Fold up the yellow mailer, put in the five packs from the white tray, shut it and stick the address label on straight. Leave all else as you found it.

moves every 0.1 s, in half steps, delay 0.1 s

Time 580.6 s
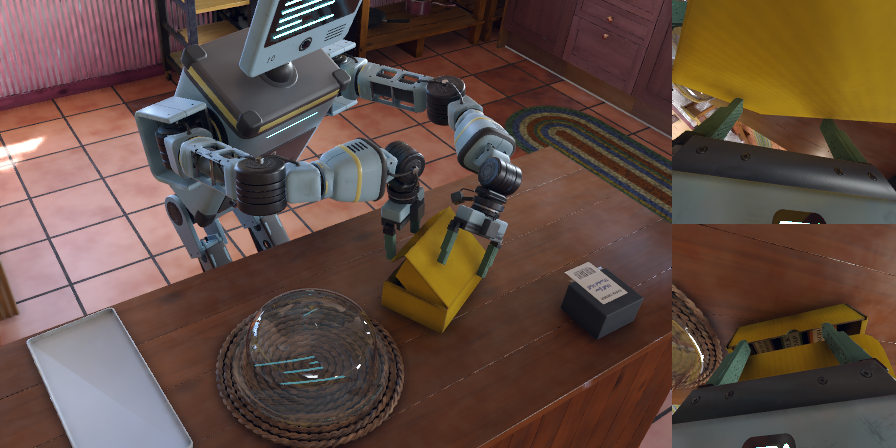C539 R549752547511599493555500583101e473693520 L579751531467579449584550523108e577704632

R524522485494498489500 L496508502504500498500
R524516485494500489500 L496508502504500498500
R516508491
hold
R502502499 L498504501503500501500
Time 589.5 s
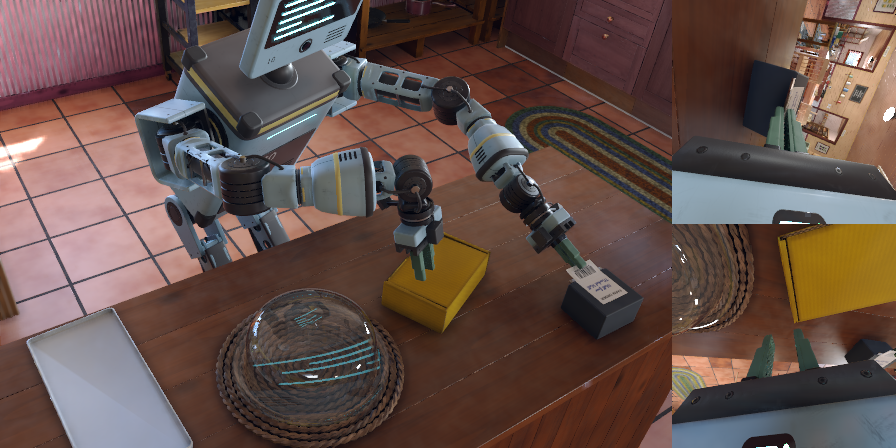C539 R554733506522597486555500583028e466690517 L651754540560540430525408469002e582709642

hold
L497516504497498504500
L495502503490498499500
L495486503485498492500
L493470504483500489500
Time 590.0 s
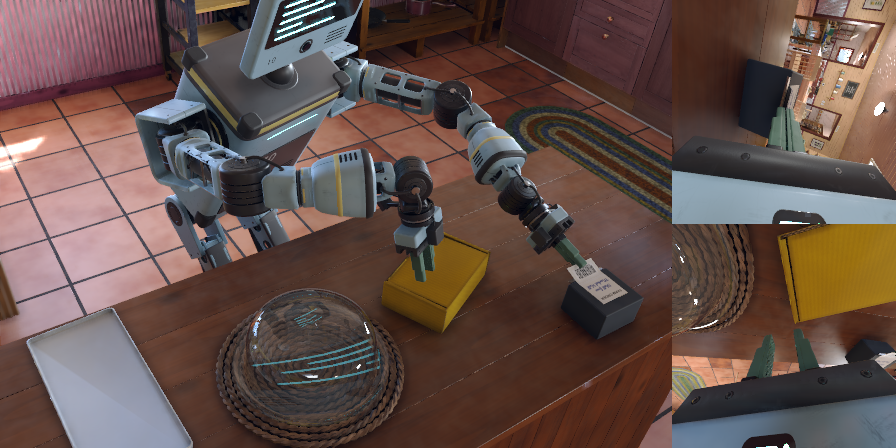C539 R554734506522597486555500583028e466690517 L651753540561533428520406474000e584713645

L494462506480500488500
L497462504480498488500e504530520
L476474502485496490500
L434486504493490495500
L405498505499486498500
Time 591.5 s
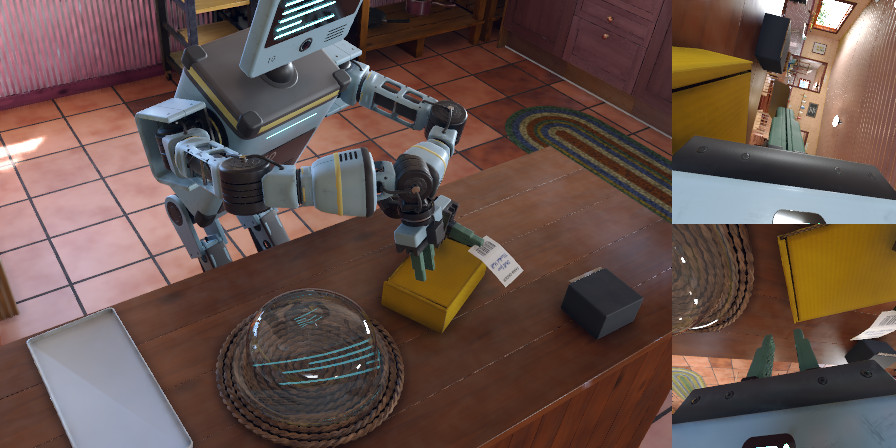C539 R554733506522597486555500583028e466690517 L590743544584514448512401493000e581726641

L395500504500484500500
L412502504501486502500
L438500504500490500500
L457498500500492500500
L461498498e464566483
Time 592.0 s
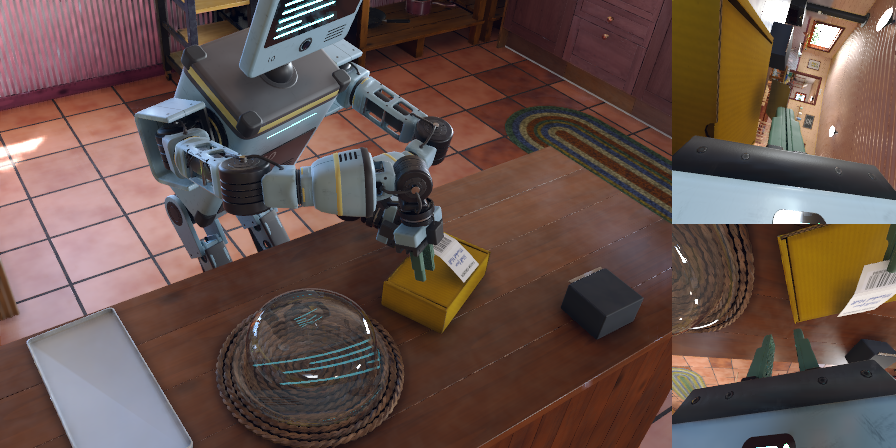C539 R554733506522597486555500583028e466690517 L567743545590514459513401494000e570729625

L473500501500496500500e468586499
Le481548503
hold
hold
hold
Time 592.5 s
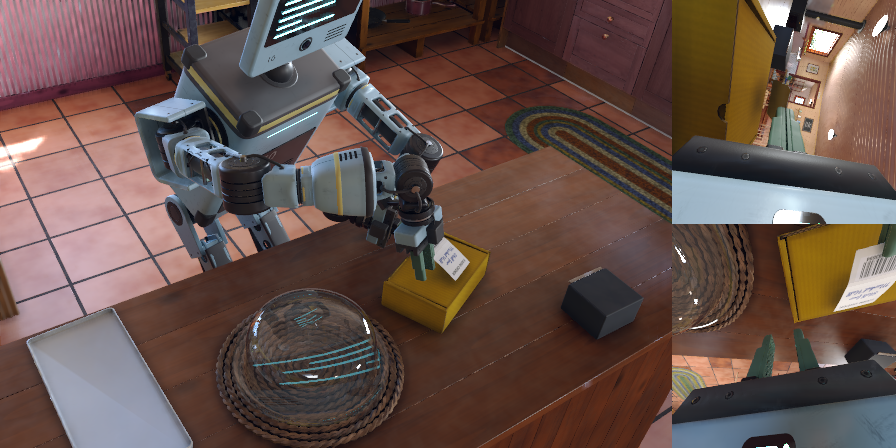C539 R554733506522597486555500584028e466690517 L563743546591514461513401494000e564741623

hold
R530514530 L501516502
R558530557e554510537 L499532503500502500500
R571536573e565512549 L500540504
R569534570e565516554 L501534502500504500500
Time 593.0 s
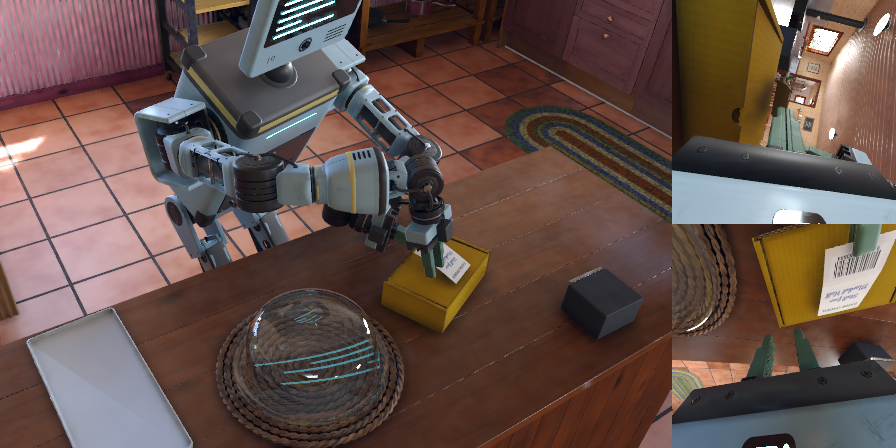C539 R564738516522597486555500584028e475691523 L563749546591514460513401494000e564744625

R566536569e566520560 L497522499
R561542563
R545560546
R526572527
R510558510
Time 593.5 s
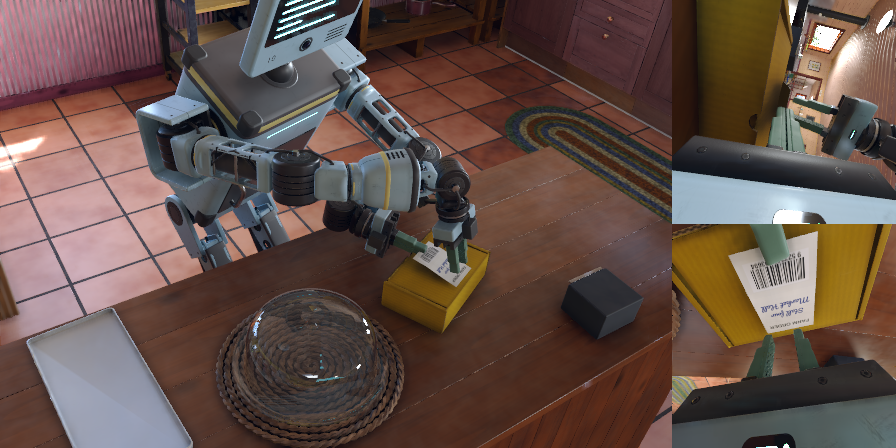C539 R578751529522597485555500584028e488698535 L563752546590514459513401494000e564745626

R501538502
R500518500
hold
hold
L502500499500500500500
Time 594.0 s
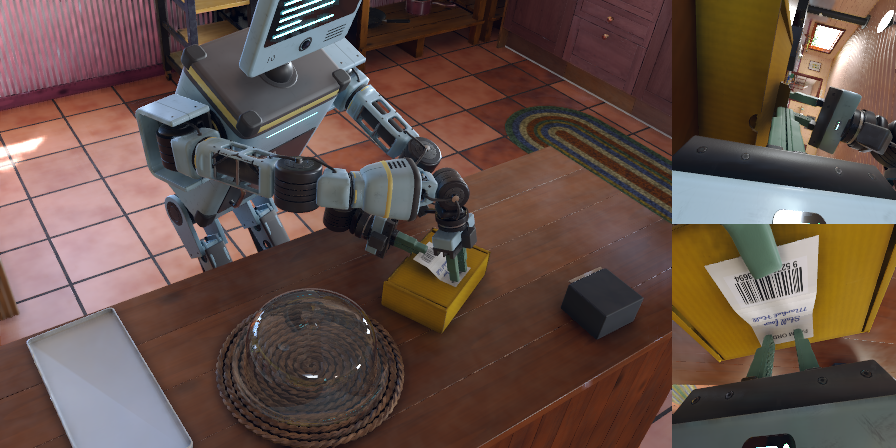C539 R578756530522596485555501583028e489702536 L563752546590515459513401494000e564745626

hold
hold
hold
L502502499500500500500
hold
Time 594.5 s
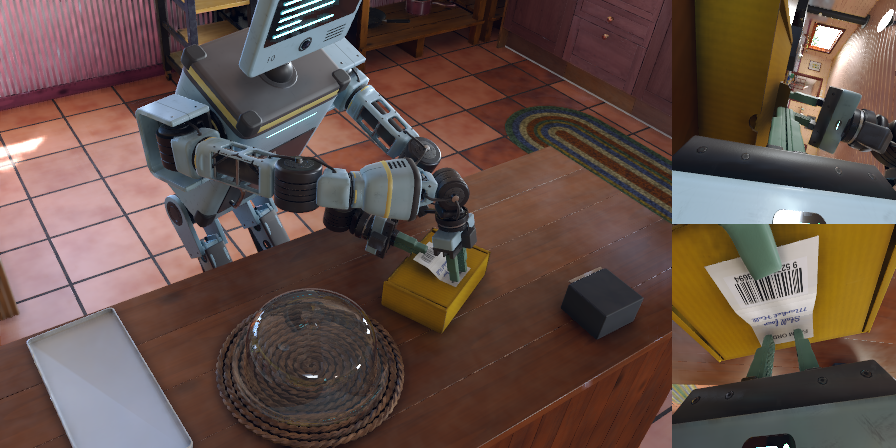C539 R578756530522596485555501583028e489702536 L563752546590514459513401493000e564745626

hold
hold
L502500499500500500513
hold
hold
hold
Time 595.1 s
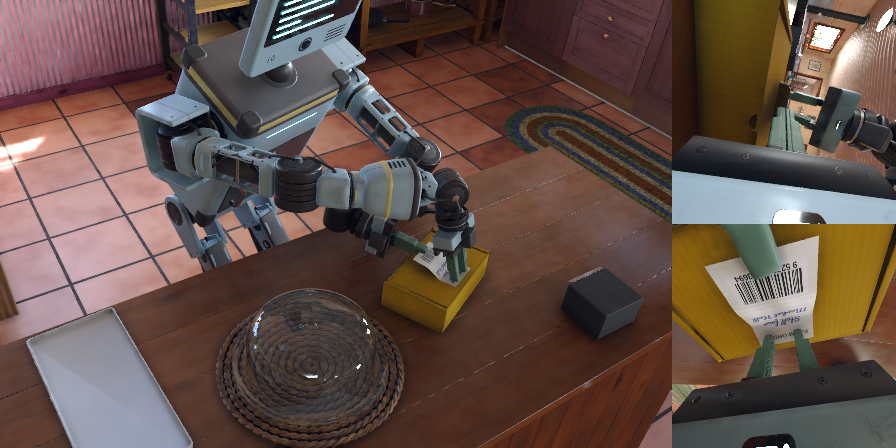C539 R578756530522596485555501583028e489702536 L563752546590514459512401493000e564745626

hold
hold
hold
hold
L496500502498502501500
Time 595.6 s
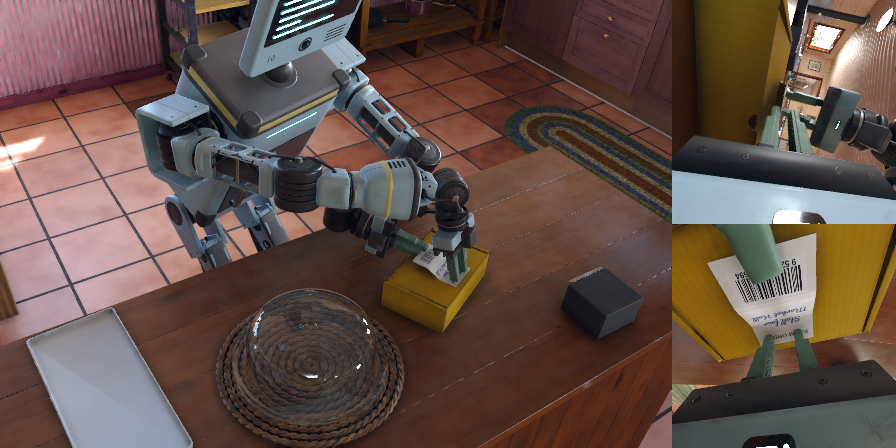C539 R578756530522596485555501583028e489702536 L563752546590514459512401493013e564745626

L479498516498516501500
L459494529498528501500
L449492536500534500500
L456498533500534500500
L463508529501530502500e528496539
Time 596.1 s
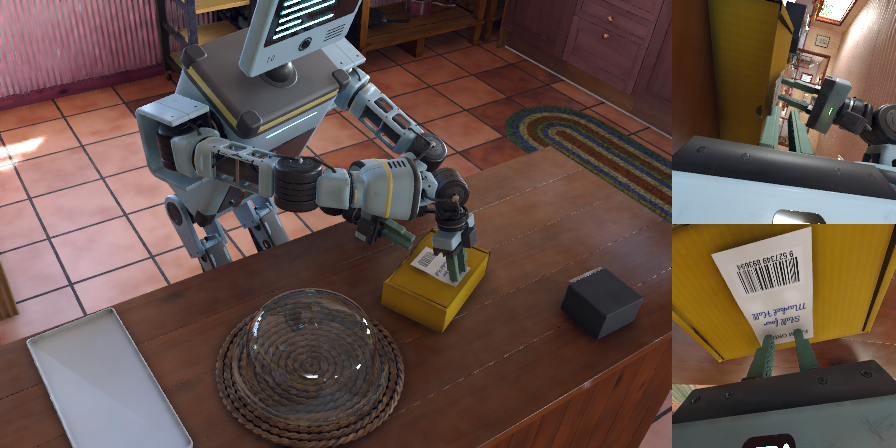C539 R578756530522596485555501583028e489702536 L554750552580514441511401491013e568745632

L472522524505528504487
L490542510510524510500
L507556496514518513500
L524538485
L528516480504502503500
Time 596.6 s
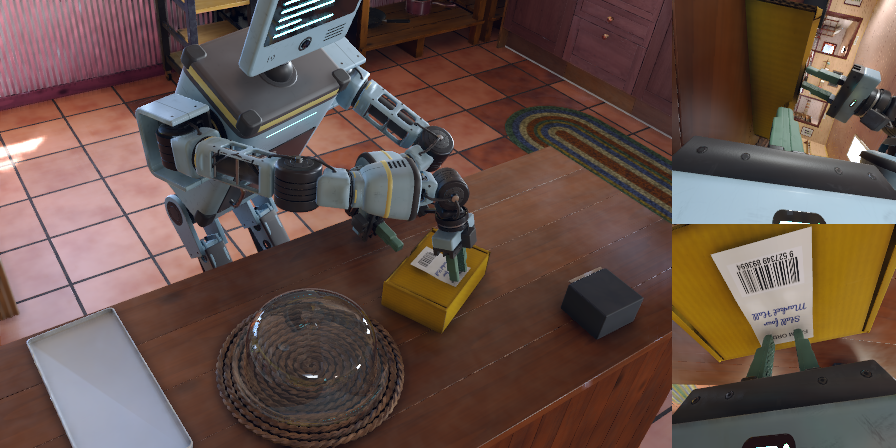C539 R578756530522596485555501583028e489702536 L551759555564524427515403482000e575746643

L517504486
hold
hold
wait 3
L503502496
hold
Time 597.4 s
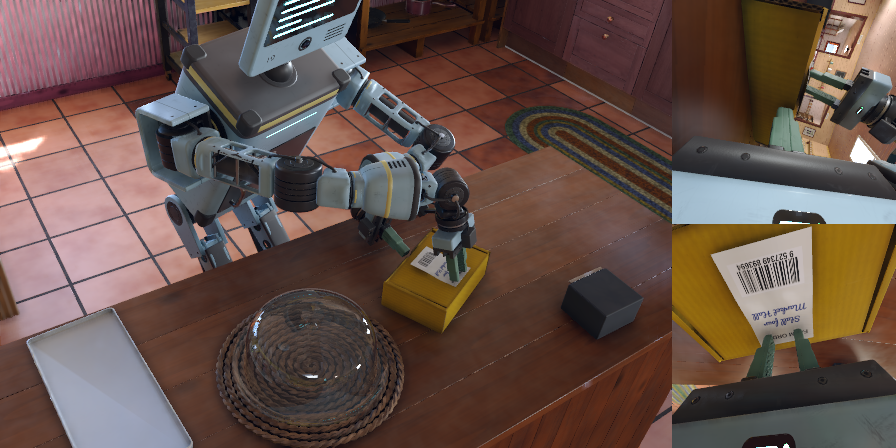C539 R578756530522596485555501583028e489702536 L554760553563525427516403481000e576746644

hold
R498514501503500501500 L502502499
R486514508505500504500
R471516518507500510500
R460516526510500515500
R455516531513500516500
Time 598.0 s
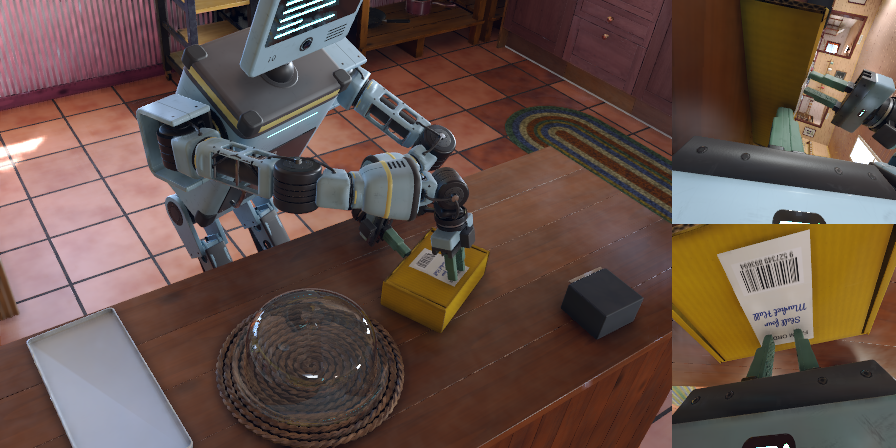C539 R577756531520597486555501584028e488702534 L554760553563525427516403481000e576746644

R454516534512500514500
R454516532511500517500
R454516532512500518500
R455516531511500517500
R455516531510500515500e489498488
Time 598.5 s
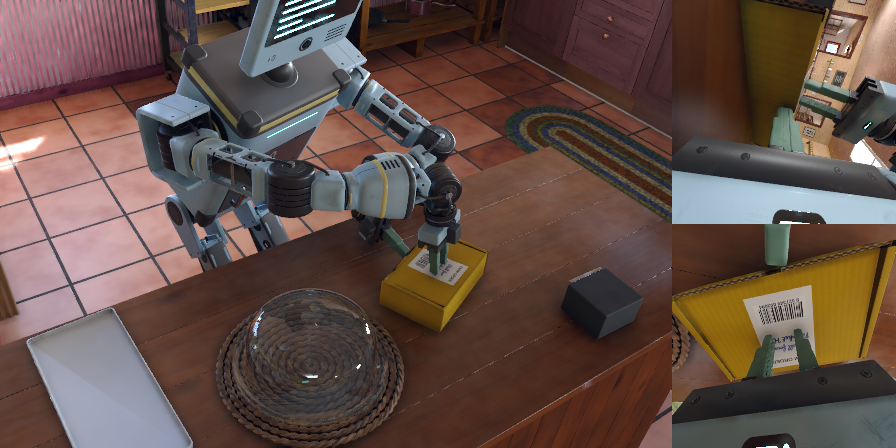C539 R566757538508600494554500584028e485701530 L554760553563525427516403481000e576746644

R458514527509500513500e488500486
R471514518507502510500e493504490
Re497510495
hold
hold
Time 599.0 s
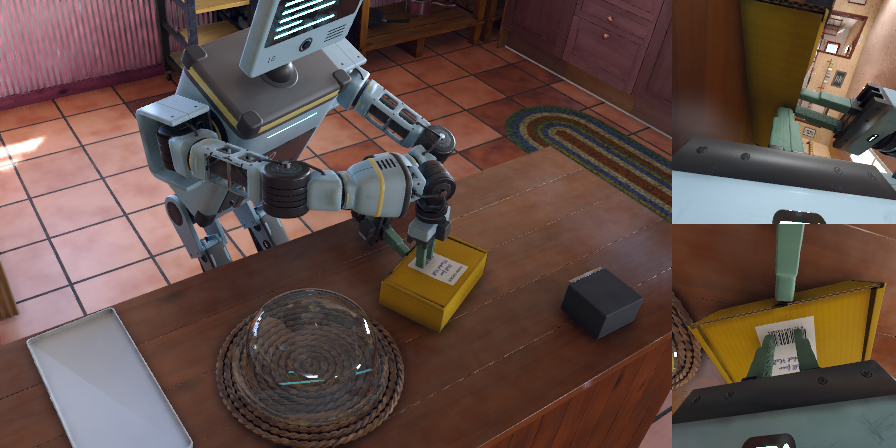C539 R560757542502600498555501584028e483701529 L554760553563525427516403481000e576746644

R494470501 L497482515501506502500e513482511
R492428493505500504540 L492466532502510504540e523472526
R485408467503500501540 L498458539505512504540
R470424448503500501540 L507456539505512504540
R460438433 L514456535505512504538
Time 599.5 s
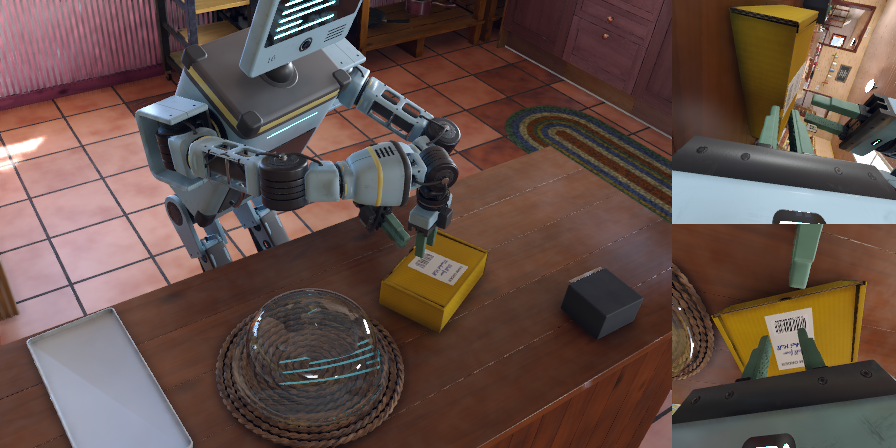C539 R558745539501600500554500584045e482695529 L553754559558527423517404478022e580741649

R457444428500500500500e459470470 L516456534503512505500
R456446426e454470473 L516458534503510505500
R457450432 L513462529502508504500
R473470458 L507478517503506501500
hold
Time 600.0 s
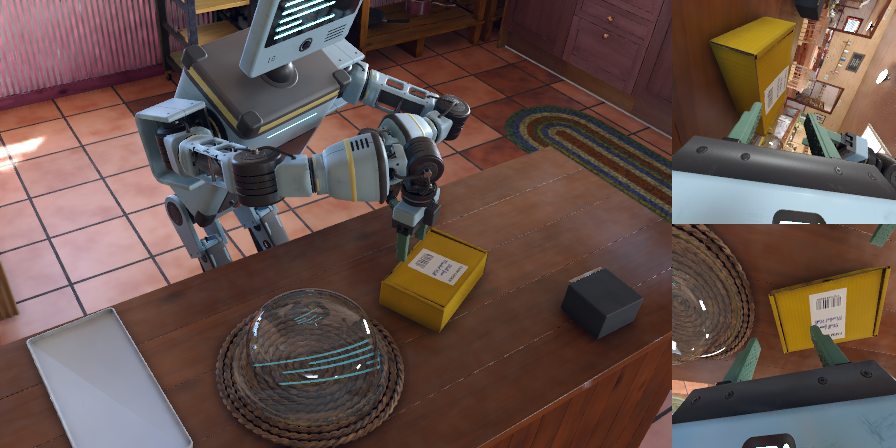C539 R546728519501600500555499584070e469687520 L557741569548532418518405474060e587731665

hold
hold
hold
hold
hold
L498500501
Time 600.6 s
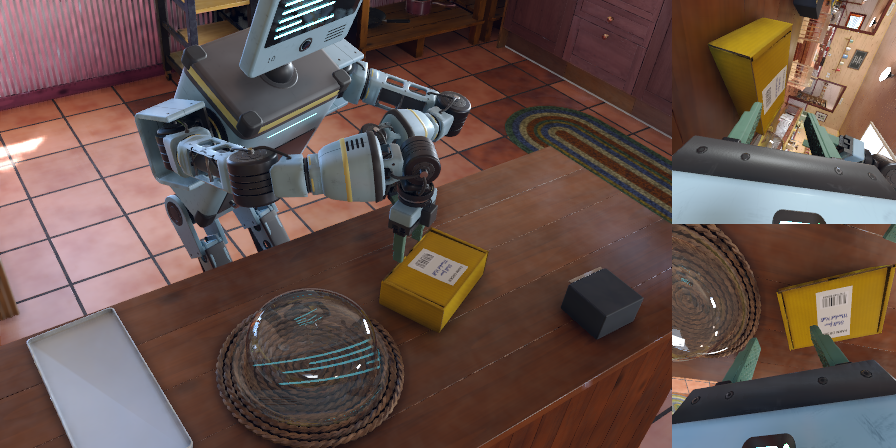C539 R545728519500600500555500584070e469687520 L557741569548532418518405473060e587731665

R500500500
hold
hold
hold
hold
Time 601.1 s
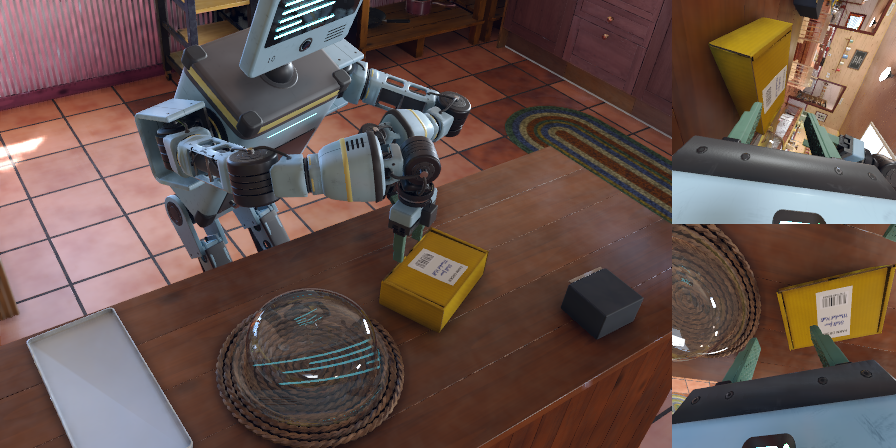C539 R546728519500600500555500584070e469687520 L557741569548532418518405473060e587731664

hold
hold
hold
hold
hold
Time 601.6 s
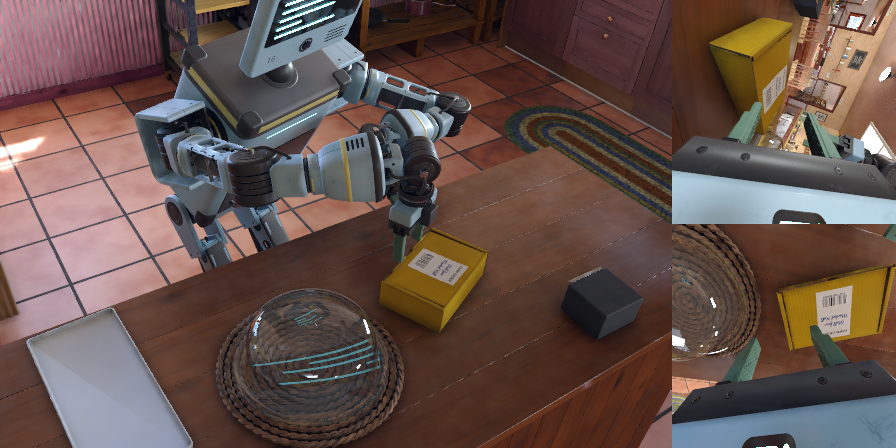C539 R546728519500600500555500584070e469687520 L557741569548532418518405473060e587731664

done
